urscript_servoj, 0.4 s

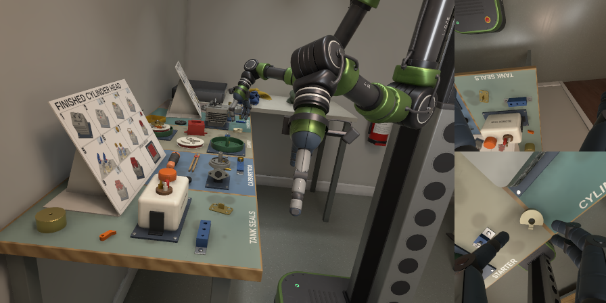R joints 38 14 76 40 -90 91, 496 -456 75, 0 0 -100, -63 -78 0, 61, tips 0 -39 145, 12 38 147, -12 38 147. L joints 35 -5 117 -27 -82 -139, 366 484 178, 0 0 -100, 17 99 0, 126, tips 0 103 127, 12 -103 129, -12 -103 128. Torso joints 797. Base. Camera 480 1009 426, 4 -94 -34, -99 -7 9
servoj([0.6653, 0.2464, 1.3315, 0.6990, -1.5686, 1.5877]) # right
rq_move(133) # right
set_thumb([0.000, -0.039, 0.145]) # right
set_index([0.012, 0.038, 0.147]) # right
set_middle([-0.012, 0.038, 0.147]) # right
servoj([0.6176, -0.0949, 2.0382, -0.4749, -1.4253, -2.4186]) # left
rq_move(0) # left
set_thumb([0.000, 0.103, 0.127]) # left
set_index([0.012, -0.103, 0.129]) # left
set_middle([-0.012, -0.103, 0.128]) # left
set_torso([0.797])
set_base([0.000, 0.000, 0.0000])

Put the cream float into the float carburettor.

servoj([0.6671, 0.2464, 1.2893, 0.7014, -1.5336, 1.5558]) # right
rq_move(131) # right
set_thumb([0.000, -0.040, 0.145]) # right
set_index([0.012, 0.039, 0.147]) # right
set_middle([-0.012, 0.039, 0.147]) # right
servoj([0.6192, -0.0955, 2.0368, -0.4747, -1.4235, -2.4176]) # left
set_thumb([0.000, 0.104, 0.126]) # left
set_middle([-0.012, -0.102, 0.129]) # left
